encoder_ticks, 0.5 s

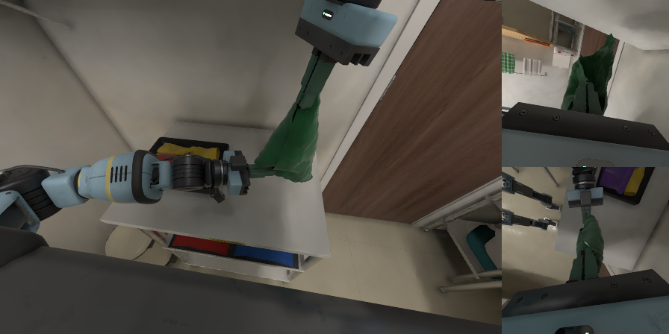R joints 142 22 -87 88 120 -94 130, 465 -42 375, -1 17 -98, 87 50 8, 2. L joints 86 47 -83 121 40 -12 26, 468 1 166, 36 -91 -21, 93 37 2, 2. Torso joints 432. Base. Head 8 50. Camera 177 11 518, 64 9 -76, 15 -99 0
3660,2294,1053,3045,3413,978,3529,2,3029,2584,1101,3427,2506,1917,2346,2,432,0,0,2048,2143,2613

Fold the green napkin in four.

3613,2402,1087,3137,3461,1070,3613,0,3232,2617,936,3455,2660,1922,2297,1,432,0,0,2048,2143,2613
